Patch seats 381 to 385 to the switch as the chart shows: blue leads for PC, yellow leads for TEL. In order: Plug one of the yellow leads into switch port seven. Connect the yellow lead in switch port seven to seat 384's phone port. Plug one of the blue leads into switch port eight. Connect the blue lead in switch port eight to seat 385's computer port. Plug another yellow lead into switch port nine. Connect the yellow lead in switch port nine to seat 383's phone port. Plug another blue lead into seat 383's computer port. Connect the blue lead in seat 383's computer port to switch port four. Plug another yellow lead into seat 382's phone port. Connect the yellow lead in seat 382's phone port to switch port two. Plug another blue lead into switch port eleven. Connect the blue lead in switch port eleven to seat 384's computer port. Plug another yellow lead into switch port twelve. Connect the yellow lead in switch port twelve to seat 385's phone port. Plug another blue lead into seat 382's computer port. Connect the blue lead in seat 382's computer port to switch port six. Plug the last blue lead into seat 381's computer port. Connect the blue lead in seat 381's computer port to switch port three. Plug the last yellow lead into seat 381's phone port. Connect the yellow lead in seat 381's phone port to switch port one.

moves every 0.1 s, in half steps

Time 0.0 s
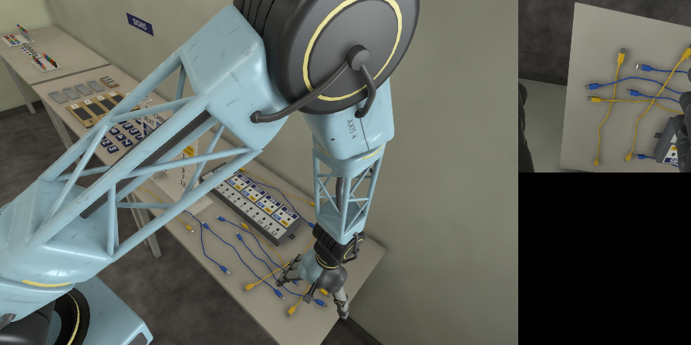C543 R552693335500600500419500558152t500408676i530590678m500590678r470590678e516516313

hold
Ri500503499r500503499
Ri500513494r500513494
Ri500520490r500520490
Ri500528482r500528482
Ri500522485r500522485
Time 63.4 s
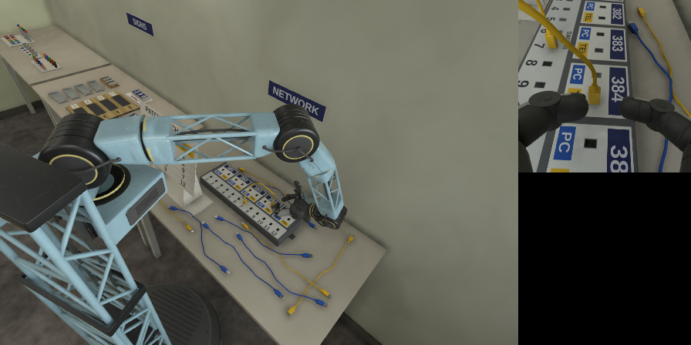C543 R542737455435548560568500573028t500473658i530624657m500524660r470624657e531604399

R550406490
R522402494496502502500
R496408495487514506500
R476428490478526510500
R466458483470536512500e477400507
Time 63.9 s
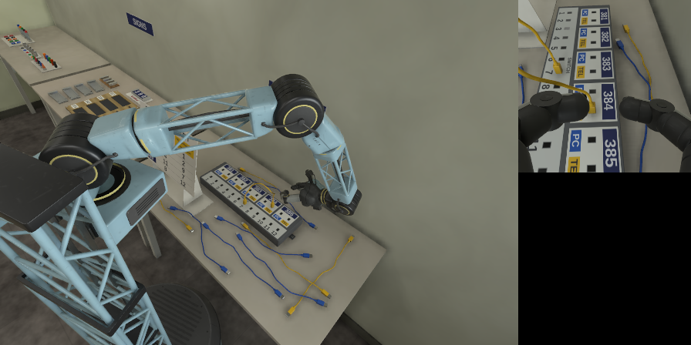C543 R546715453439551561575510566027t500474658i530625657m500524660r470625657e528581397

R463484476467540513500
R461500472464540514500
R461506468464540514500
R460508470467542513500
R458510473468542511500
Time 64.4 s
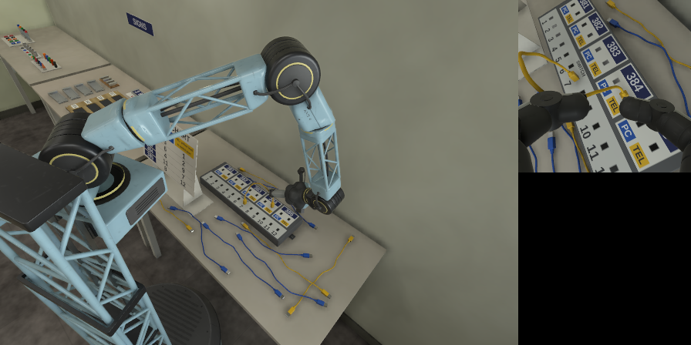C543 R537714446456564563590535527027t500474658i530625657m500524660r470625657e522562399

R456512481466542510500
R452512486466544510500
R448514490467544509500e470458536
R443516490467542509500
R439518494465542508500
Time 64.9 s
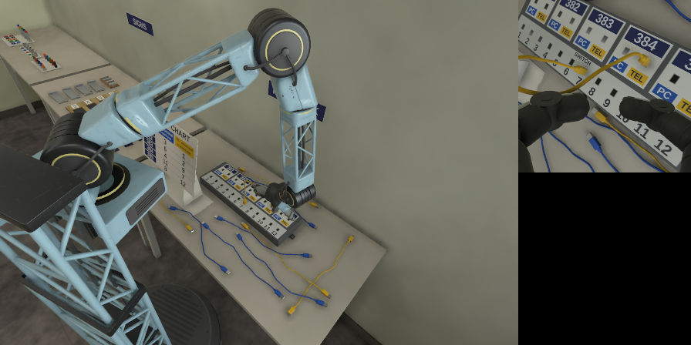C543 R524718441474579556587544478027t500474658i530625657m500524660r470625657e515551406

R430520496464542507500
R422520494463540508500
R419522492463540508500
R419524492464540509500
R420526490465542512500
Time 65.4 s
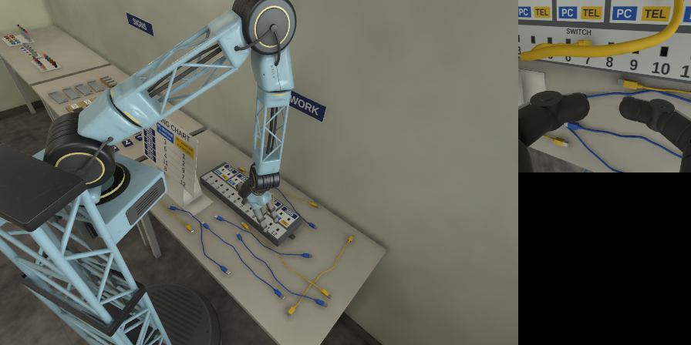C543 R504724439486592535566536434027t500474658i530625657m500524660r470625657e507544418

R425526493466542510500
R429530498469544510500
R437534505470546508500
R447540511474548505500
R458544520478550501500
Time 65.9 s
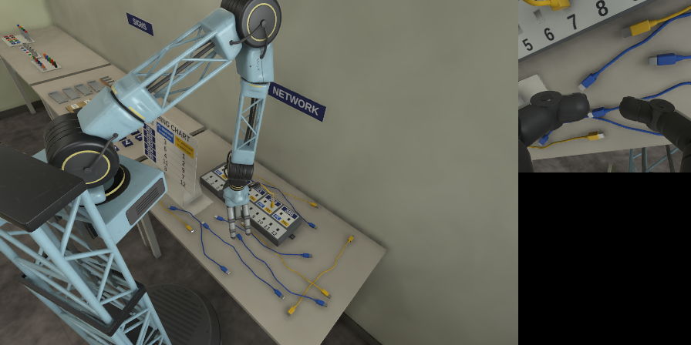C543 R487732438488598515529518406027t500474658i530625657m500524660r470625657e500549437

R465550524480552498500
R471552522481552493500
R475554520482548492500
R478550515487538490500
R486542508491528492500e440550579
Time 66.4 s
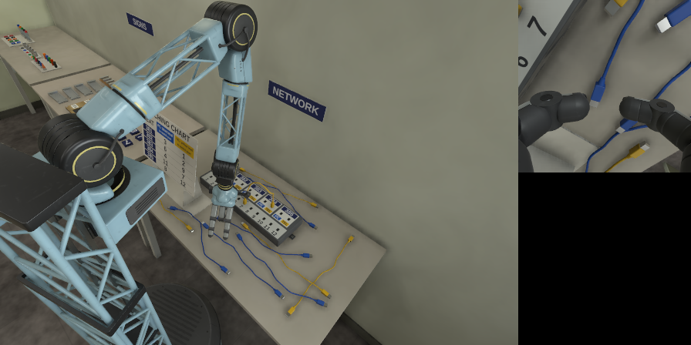C543 R480746443496600502485502401027t500474658i530625657m500524660r470625657e486563464

R494524503496514495500
hold
hold
hold
R493516505498498499500e482518522
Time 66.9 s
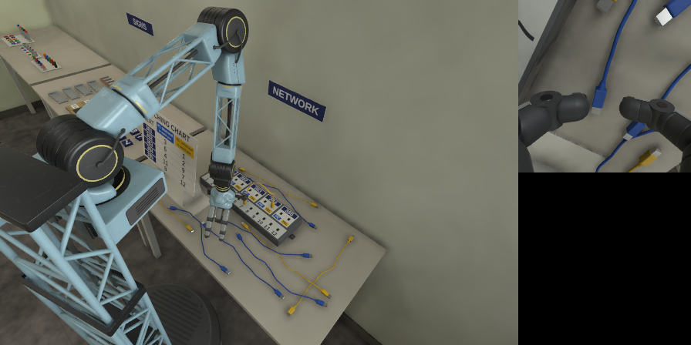C543 R479749444498600501479500402027t500474658i530625657m500524660r470625657e481567469

R487532506498494499500e471538538
R487544506498492499500e471552541
R491548504499494502500e481554533
R496538500500496500500e491542520
R499522502e498526508
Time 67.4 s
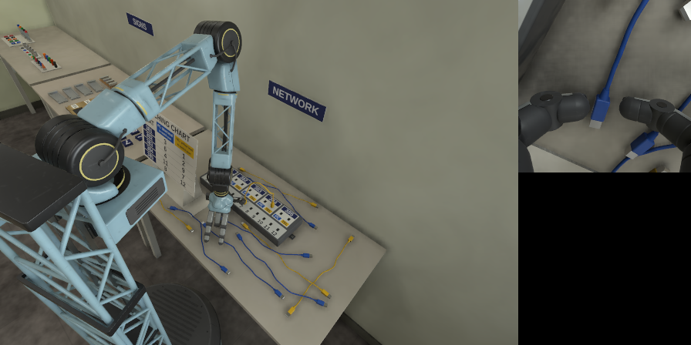C543 R477759445498600499484499401027t500474658i530625657m500524660r470625657e476579477

R498508499e497510505
R500502500e499504502
Re496502502
hold
hold
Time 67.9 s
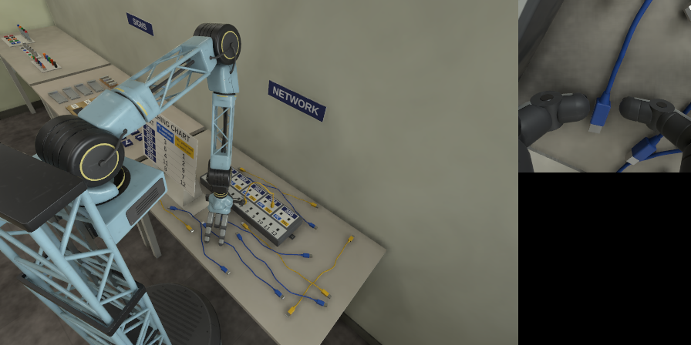C543 R476760445499600500484499401027t500474658i530625657m500524660r470625657e475580478

R500504500
R500506500
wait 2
R501502498t500502500m500497500
R501498498t500504500m500496500
Rm500496500
Rt500504500m500496500
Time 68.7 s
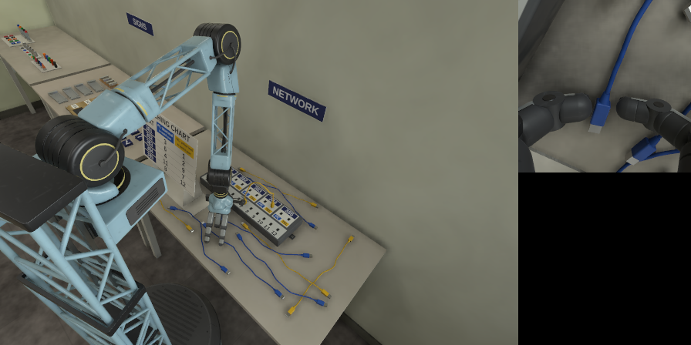C543 R477760445499600500484499401021t500477658i530625657m500520659r470625657e475580478

Rt500503500m500496500
Rt500503500m500496500
Rt500503500m500496501
Rt500504500m500496501
Rt500499500i500499501m500500499r500499501
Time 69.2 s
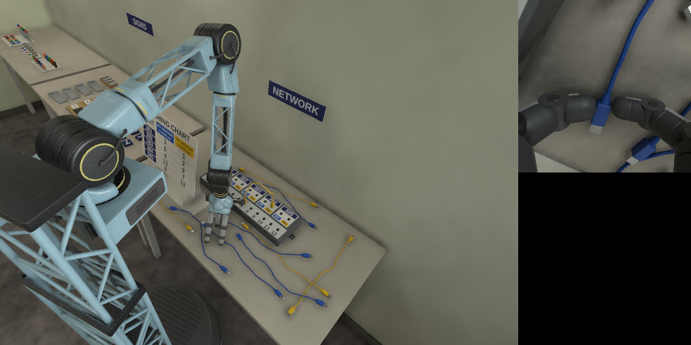C543 R477760445499600500484499401013t500480658i530625657m500516661r470625657e475580478

Ri500498502m500500499r500498502
Ri500497503r500497503
R498500499499500502500t500501499i500496503m500498499r500496503
R497500498499502506500i500497502
R496500495500504512500
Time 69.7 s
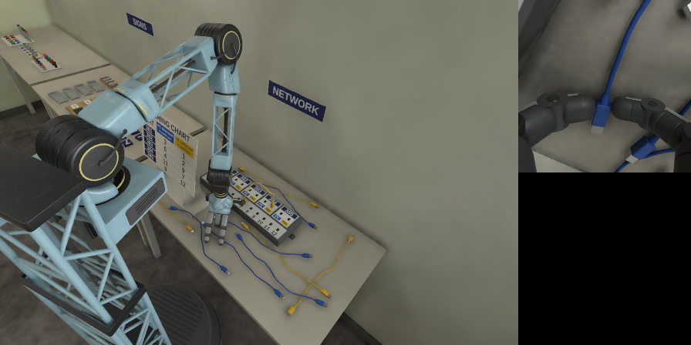C543 R476760444497600499484498401013t500479658i530620661m500516660r470620661e478579476

R496500495501506514500i500498501r500498501
R499500495502506517500i500498502
R499500497502506517500
R500500496502506517500r500500501
R499500497503506515500
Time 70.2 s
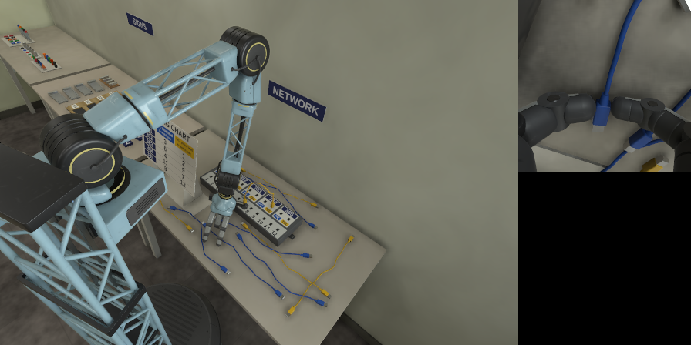C543 R475760443483599500479496402013t500480658i530620661m500516660r470619662e499577456

R499500497503506515500r500499501
R499502495503506515500r500499500
R500502496503506515500r500501499
R499502497504506514500r500501500
R499502497504506514500
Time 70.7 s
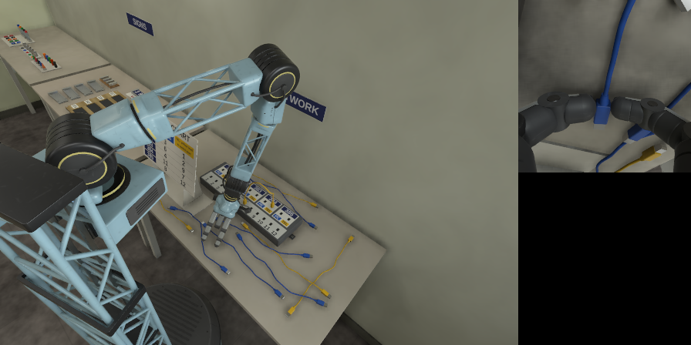C543 R475760443471596502475494403013t500480657i530620661m500516659r470620661e518581430

R499502497503508515500
R500502496504508516500r500501499
R499502495506508517500
R497504494505508519500
R497504494504510521500
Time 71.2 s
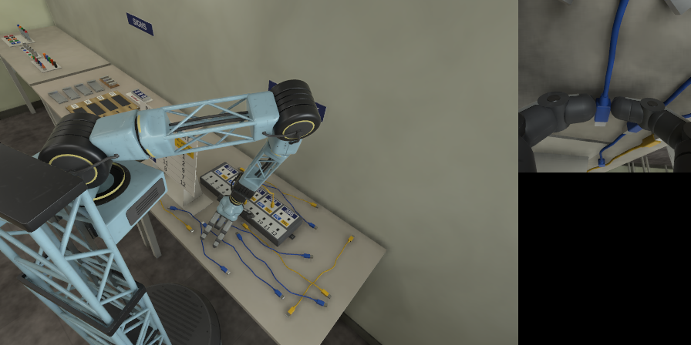C543 R474760442458591505470492405012t500480657i530620661m500516659r470617663e530592398

R493504492507510520500
R492504493506510517500
R491504495504506514500
hold
R497504498502502504500t500500501
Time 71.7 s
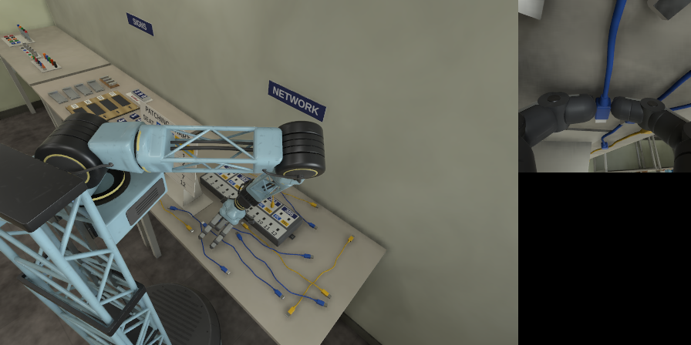C543 R474760441447584510465490407012t500480657i530620661m500516659r470617663e533602378

hold
hold
R496480500
R497454498500498500500t500504499i500497502m500493497
R498424487489492496500t500509496i500495504m500485492r500501499e493426508
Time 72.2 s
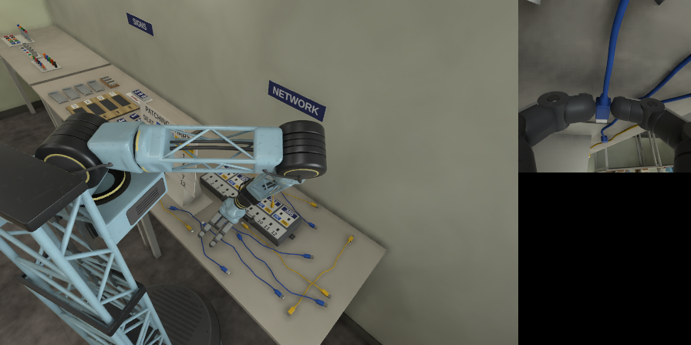C543 R473755441447584511465490407012t500480658i530618662m500515659r470617663e532599376

R498406476476486490500t500512493i500492506m500481489r500497502e487402530
R506398469466482487500t500513493i500492506m500480488r500494504e482394543
R516400468461484484500t500514492i500492505m500479487r500495504e475396555
R534404469456492481500t500514492i500492505m500478486r500498502e466396575
R548408477449502480500t500515492i500492505m500477485
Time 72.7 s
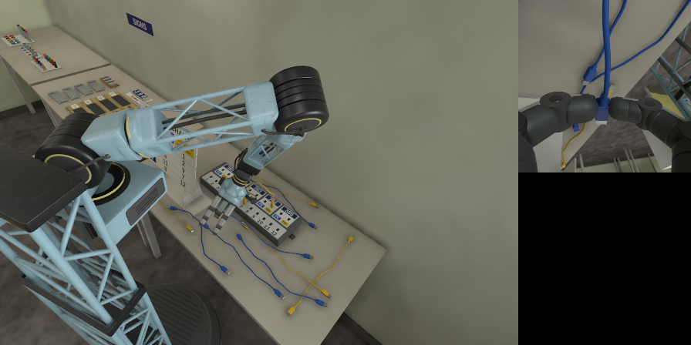C543 R478730432459589480472466410008t500482657i530607670m500513659r470608670e527571387

R557412489449510477500i500492504
R562414501452516475500i500494503r500499501
R563416511455516469500i500496502r500497502
R562418520460512465500i500495502m500476485
R560432528470502457500r500499501
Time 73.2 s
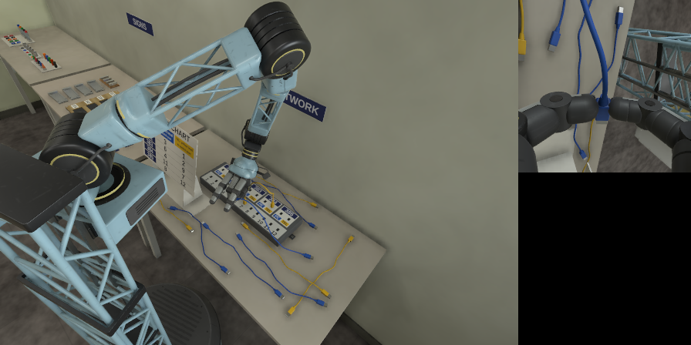C543 R494707432476583449451444433008t500482657i530599675m500513659r470607671e514550409

R559446534480492451500
R555462541490482450500
R550478550496476451500
R539496555498476452500
R526510555498480455500e448512597
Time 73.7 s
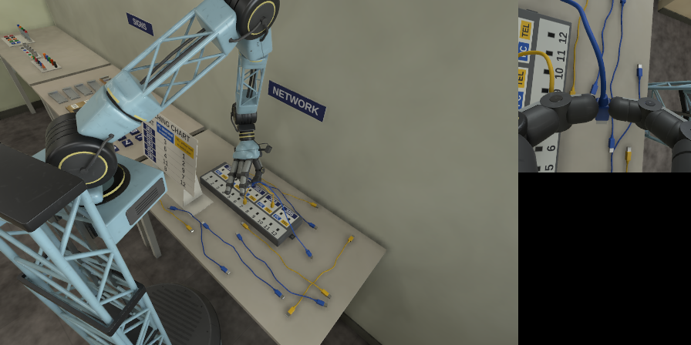C543 R509699442518579442439462430008t500482657i530595676m500513659r470606672e497540432

R513526549496488456500e454536603
R504542541494496455500e457562614
R494560531492502451500e454590626
R490570522489504447500e450612629
R489578515491504448500
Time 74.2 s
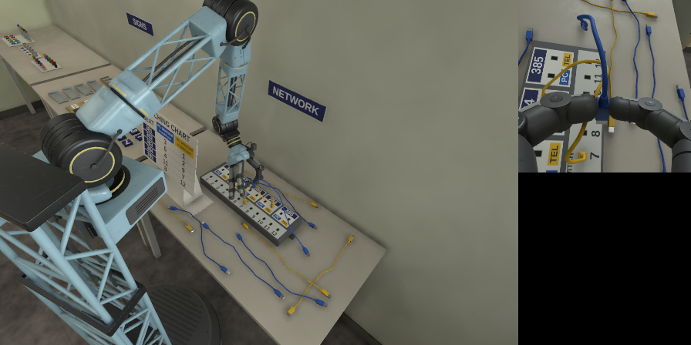C543 R511710452549561438430485430008t500482657i530595676m500513659r470605672e486557460

R491582511495502453500
R493592508497500466500
R496602502
R498596499
R499576497
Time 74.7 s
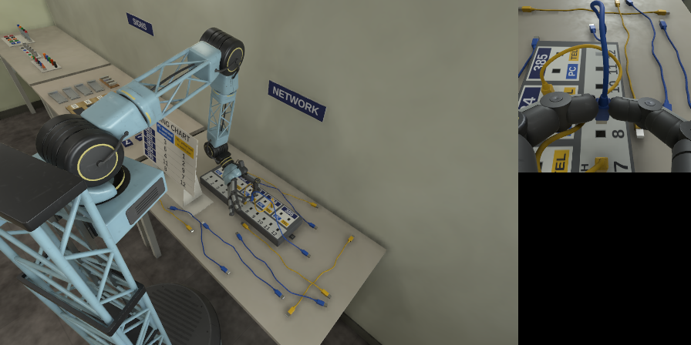C543 R510733453561545435427500431008t500482657i530595676m500513659r470605672e478588478

R499546497
R500518500
hold
hold
hold
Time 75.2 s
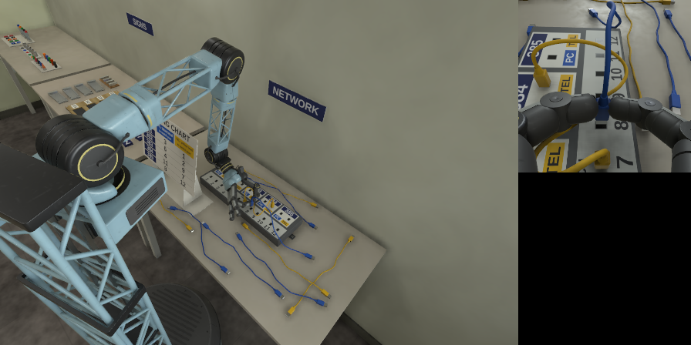C543 R510739453561546436428500431008t500482657i530595676m500513659r470605672e478594479

R500502500499500497500
R498508499494498494500
R496514502491496492500
R496512502
R498510499497500498500
